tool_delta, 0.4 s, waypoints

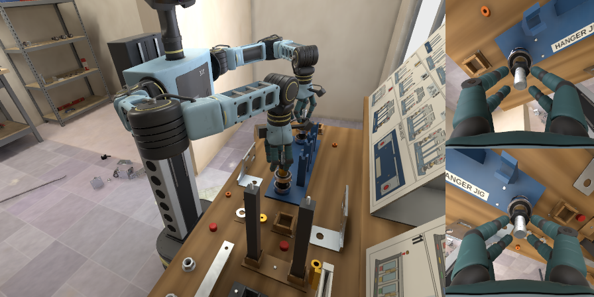R 118 421 545, 0 100 0, 6 0 -100, 32, tips 18 -23 131, 19 24 131, -19 20 130, -19 -20 130. L 262 421 829, 1 100 0, -83 1 -55, 33, tips 19 24 131, 19 -25 131, -19 -24 131, -19 24 131. Base. Camera 543, -5 55 83, 100 10 0

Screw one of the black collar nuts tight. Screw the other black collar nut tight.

R509516500500500384501t500499500i500500500m500504501r500496501 L510516500500500383501t500500500i500499501m500500500r500500500
